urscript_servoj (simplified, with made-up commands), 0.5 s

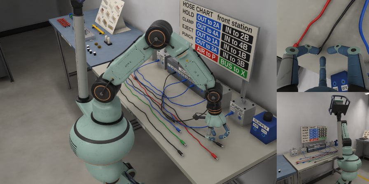R joints 44 33 105 2 31 -57, 354 -374 31, 4 -13 -99, 98 22 1, 25, tips 0 -20 132, 18 10 133, -17 10 132. Torso joints 291. Base. Camera -401 -1117 1004, 37 74 -56, 88 -48 -7
servoj([0.7601, 0.5731, 1.8277, 0.0296, 0.5377, -0.9947])
rq_move(211)
set_thumb([0.000, -0.020, 0.132])
set_index([0.018, 0.010, 0.133])
set_middle([-0.017, 0.010, 0.132])
set_torso([0.291])
set_base([0.000, 0.000, 0.0000])

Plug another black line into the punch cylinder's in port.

servoj([0.7530, 0.6291, 1.8314, 0.0332, 0.4779, -1.0083])
set_middle([-0.018, 0.010, 0.132])
